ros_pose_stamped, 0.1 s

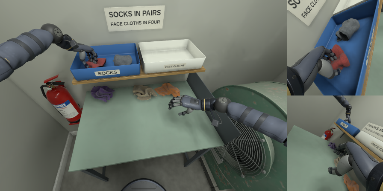R 497 -179 1013, 16 47 -87, 28 82 50, 56, tips 15 11 124, 21 82 125, 4 82 125, -12 83 122, -27 85 109. L 714 303 1173, 0 0 -100, -84 55 0, 36, tips 15 -22 124, 20 -72 125, 4 -74 124, -12 -71 122, -28 -72 109. Base. Head 0 49. Camera 129 0 1559, 66 0 -75, 0 -100 0
right_pose: {position: {x: 0.4968, y: -0.1786, z: 1.0129}, orientation: {x: 0.161, y: 0.952, z: 0.255, w: 0.043}}
right_gripper: {position: 0.0561}
right_thumb: {thumb_x: 0.0150, thumb_y: 0.0111, thumb_z: 0.1242}
right_index: {index_x: 0.0208, index_y: 0.0822, index_z: 0.1254}
right_middle: {middle_x: 0.0039, middle_y: 0.0823, middle_z: 0.1254}
right_ring: {ring_x: -0.0123, ring_y: 0.0829, ring_z: 0.1219}
right_little: {little_x: -0.0274, little_y: 0.0850, little_z: 0.1090}
left_pose: {position: {x: 0.7135, y: 0.3033, z: 1.1730}, orientation: {x: 0.474, y: -0.880, z: 0.002, w: 0.001}}
left_gripper: {position: 0.0360}
left_thumb: {thumb_x: 0.0147, thumb_y: -0.0222, thumb_z: 0.1241}
left_index: {index_x: 0.0205, index_y: -0.0719, index_z: 0.1247}
left_middle: {middle_x: 0.0041, middle_y: -0.0745, middle_z: 0.1245}
left_ring: {ring_x: -0.0124, ring_y: -0.0705, ring_z: 0.1216}
left_little: {little_x: -0.0276, little_y: -0.0724, little_z: 0.1090}
base: {forward: 0.0000, left: 0.0000, turn_left: 0.000}
head: {pan: 0.000, tilt: 0.849}

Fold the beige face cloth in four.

right_pose: {position: {x: 0.4967, y: -0.1787, z: 1.0131}, orientation: {x: 0.161, y: 0.952, z: 0.255, w: 0.044}}
right_gripper: {position: 0.0557}
right_thumb: {thumb_x: 0.0151, thumb_y: 0.0116, thumb_z: 0.1242}
right_index: {index_x: 0.0207, index_y: 0.0823, index_z: 0.1254}
right_middle: {middle_x: 0.0040, middle_y: 0.0828, middle_z: 0.1250}
right_ring: {ring_x: -0.0123, ring_y: 0.0831, ring_z: 0.1219}
right_little: {little_x: -0.0274, little_y: 0.0847, little_z: 0.1087}
left_pose: {position: {x: 0.7120, y: 0.3038, z: 1.1748}, orientation: {x: 0.474, y: -0.880, z: -0.020, w: 0.014}}
left_gripper: {position: 0.0335}
left_thumb: {thumb_x: 0.0151, thumb_y: -0.0228, thumb_z: 0.1241}
left_index: {index_x: 0.0214, index_y: -0.0703, index_z: 0.1255}
left_middle: {middle_x: 0.0041, middle_y: -0.0722, middle_z: 0.1254}
left_ring: {ring_x: -0.0125, ring_y: -0.0699, ring_z: 0.1215}
left_little: {little_x: -0.0270, little_y: -0.0728, little_z: 0.1093}
head: {pan: 0.002, tilt: 0.846}
